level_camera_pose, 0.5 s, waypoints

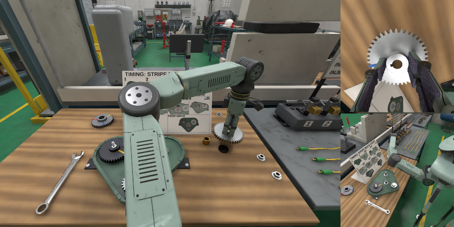R 248 395 463, 0 100 0, -43 0 -90, 43. Base. Camera 484, 0 57 82, 100 0 0
R562599366500600500457500410043 B500500500

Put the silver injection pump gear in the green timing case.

R538594359500600500538500408033 B500500499
